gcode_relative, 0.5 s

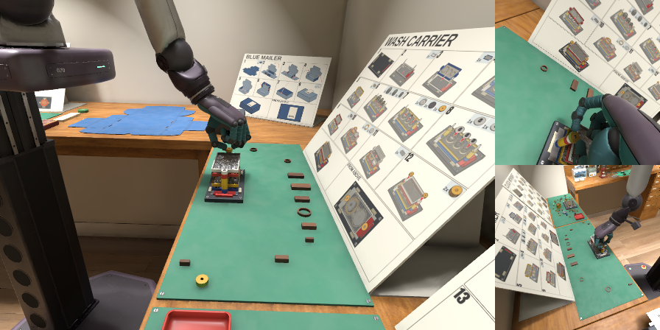R 503 55 951, -1 0 -100, 99 12 0, 0, tips 10 35 107, 26 56 109, 7 44 72, -10 41 65, -22 40 58. Base. Camera 690 -547 1186, -21 89 -39, 97 24 3

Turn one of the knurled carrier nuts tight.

G91 G1 X0.0 Y0.0 Z0.0 A0.0 B0.0 C0.0 S0.0
M100 (thumb) 3.8 -0.3 -0.9
M100 (index) -4.2 1.3 -0.3
